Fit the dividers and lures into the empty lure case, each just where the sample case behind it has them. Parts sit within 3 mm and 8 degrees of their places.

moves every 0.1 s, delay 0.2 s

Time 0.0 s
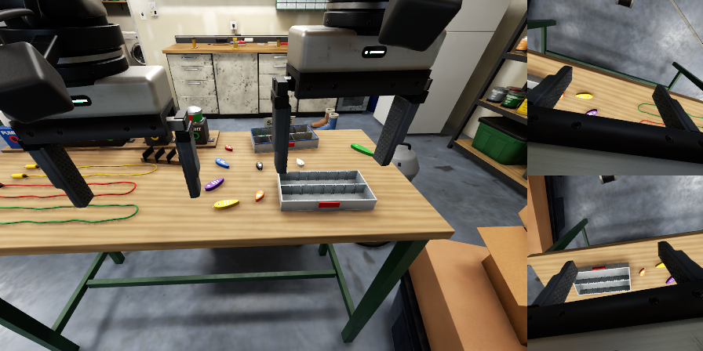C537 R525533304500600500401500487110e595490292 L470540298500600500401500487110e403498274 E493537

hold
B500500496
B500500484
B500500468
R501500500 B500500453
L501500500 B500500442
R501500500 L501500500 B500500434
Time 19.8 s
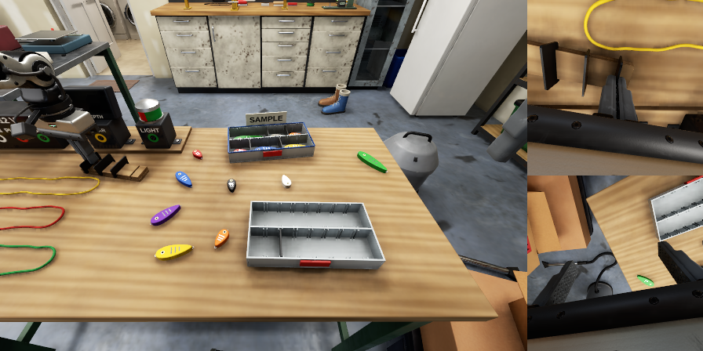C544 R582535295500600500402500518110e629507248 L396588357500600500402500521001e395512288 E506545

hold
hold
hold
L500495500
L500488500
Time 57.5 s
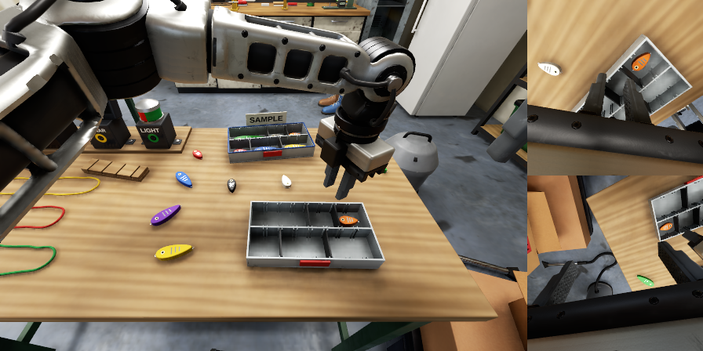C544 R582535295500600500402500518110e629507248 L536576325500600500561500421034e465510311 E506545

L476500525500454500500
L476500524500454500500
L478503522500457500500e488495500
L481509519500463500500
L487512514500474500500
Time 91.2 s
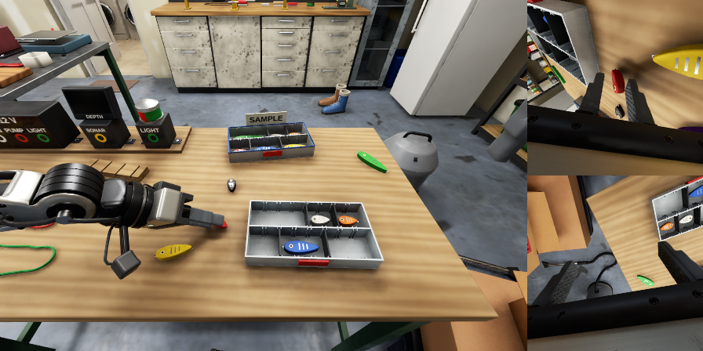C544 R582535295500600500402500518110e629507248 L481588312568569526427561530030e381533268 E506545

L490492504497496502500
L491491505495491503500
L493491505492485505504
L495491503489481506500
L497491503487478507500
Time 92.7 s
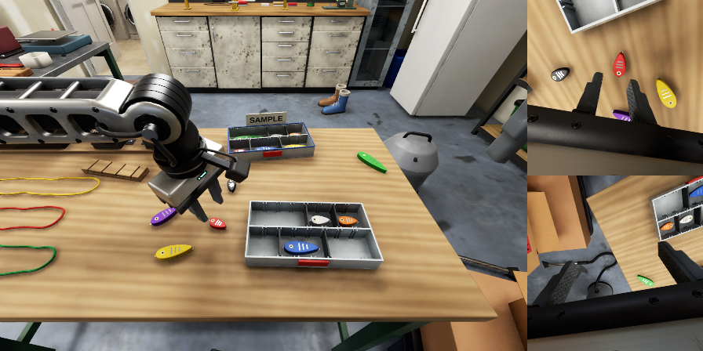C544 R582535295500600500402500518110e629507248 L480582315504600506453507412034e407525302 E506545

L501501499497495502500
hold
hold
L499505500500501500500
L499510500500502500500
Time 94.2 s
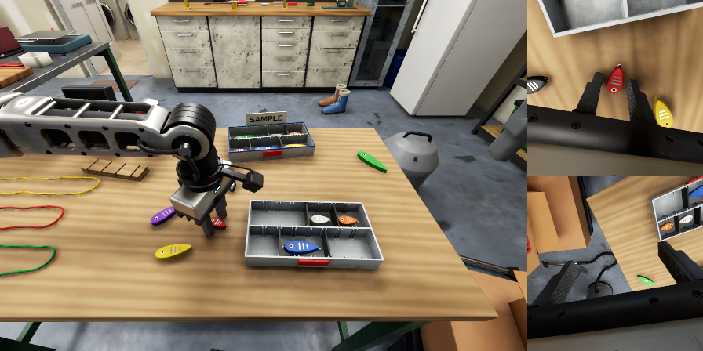C544 R582535295500600500402500518110e629507248 L481593314500600500458500409034e410530304 E506545

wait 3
L500500500500500500494
hold
hold
L500496500
L500490500
L500481501
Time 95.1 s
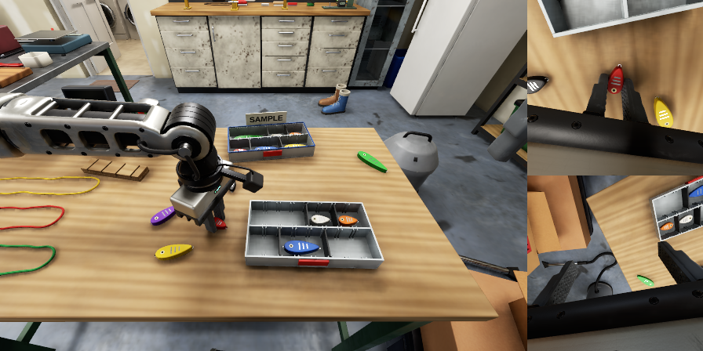C544 R582535295500600500402500518110e629507248 L481592314500600500458500409020e410530304 E506545

L502474499499499500500
L511472493499494500500
L523474487500488500500e520484511
L534484480500483500500e532487516
L541495475500479500500e539491518
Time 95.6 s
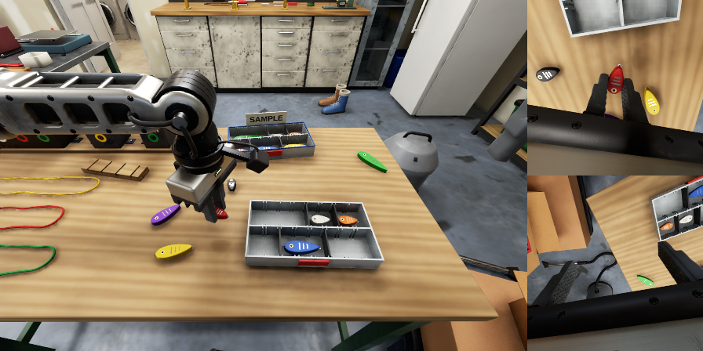C544 R582535295500600500402500518110e629507248 L485580311500600500466500406020e414524306 E506545

L538502477500480500500e540498516
L531504481500483500500e534499511
Re500499499 L520508488500489499500e521503506
L510509494500495499500
L504506498
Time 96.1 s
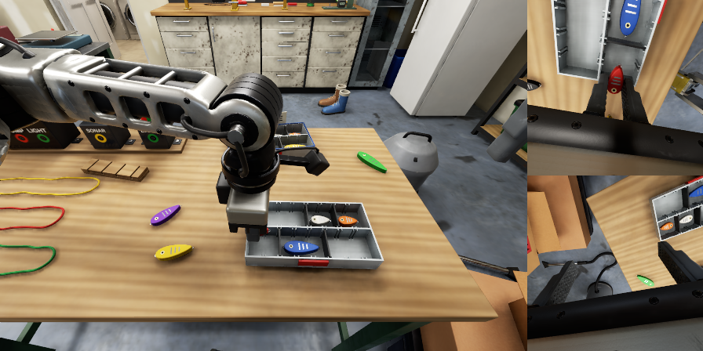C544 R582535295500600500402500518110e629507247 L502580301500600500496500400020e432522313 E506545

hold
L500500501500500500500
hold
hold
hold
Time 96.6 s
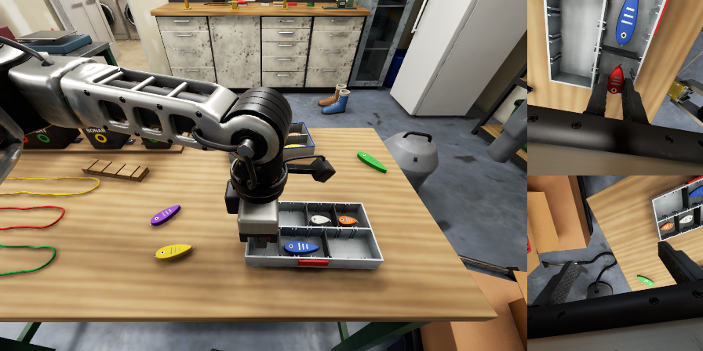C544 R582535295500600500402500518110e629507247 L504582301500600500498500400020e432523313 E506545

L500503500
L500507500
L500511500
L500515500
L500516500
L500516500
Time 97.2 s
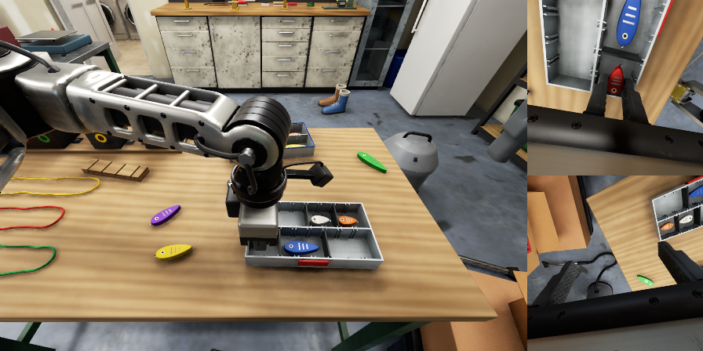C544 R582535295500600500402500518110e629507247 L503587301500600500498500400020e433525313 E506545

L500513500
L500509500
hold
hold
hold
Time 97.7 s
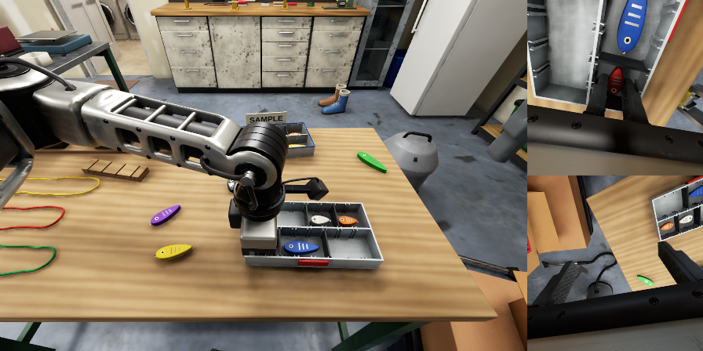C544 R582535295500600500402500518110e629507247 L504592301500600500498500400020e433529314 E506545

L500501500500500500510
L500501500500500500505
L500500500
hold
hold
hold
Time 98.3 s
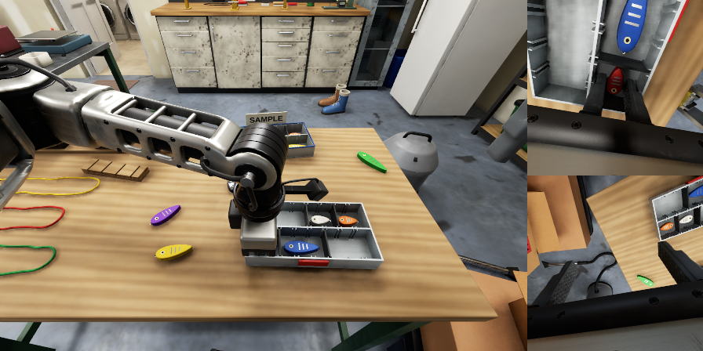C544 R582535295500600500402500518110e629507247 L504592301500600500498500400025e433529313 E506545

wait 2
L500496500
L500489500
L500480500
L500472500
L492470500500499500500
L479473499500496500500
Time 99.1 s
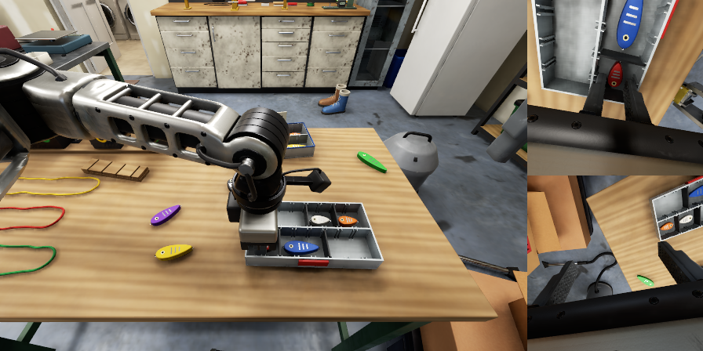C544 R582535295500600500402500518110e629507247 L503584301500600500498500400025e432525313 E506545

L464482499500493500500
L452491498500491501500
L445498498499490501512
L443500498499489500500e442501463
L448504497500490500500
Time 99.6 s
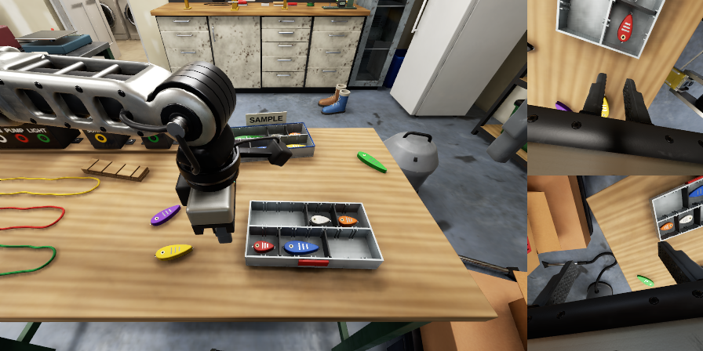C544 R582535295500600500402500518110e629507247 L484576300500600500510500401030e411521304 E506545

L457509497500492500500
L470513499500494501500
L484514500
L494511500
hold
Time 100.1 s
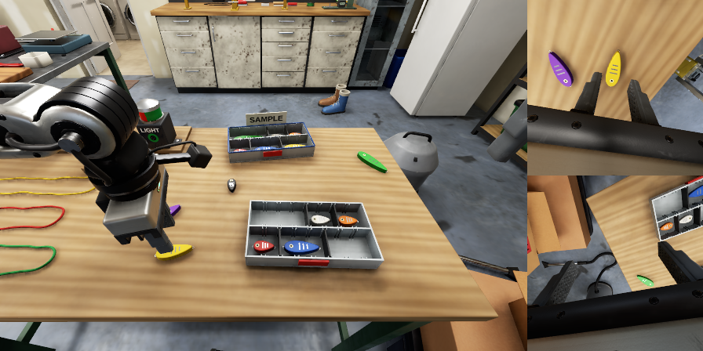C544 R582535295500600500402500518110e629507247 L464581299500600500523500403037e392525288 E506545

hold
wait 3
L501500501
hold
hold
hold
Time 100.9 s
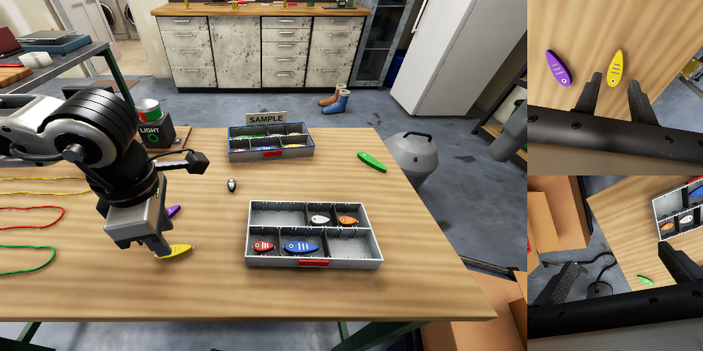C544 R582535295500600500402500518110e629507247 L464582299500600500523500403037e392525288 E506545

L499505500
L499510499500499500500
L499516499
L500519499
L500518500
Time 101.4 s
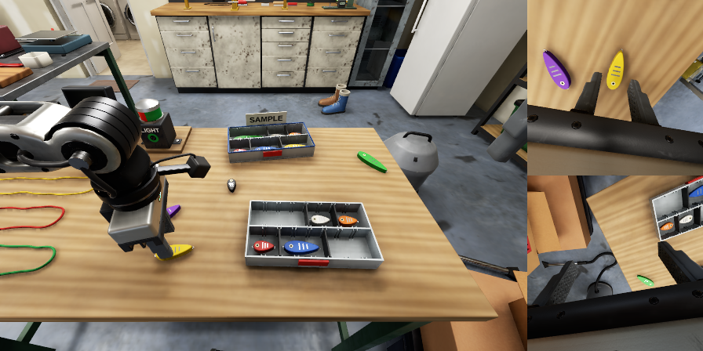C544 R582535295500600500402500518110e629507247 L463586299500600500524500403037e392527288 E506545

L500514500
L500510500
L500507500
hold
hold
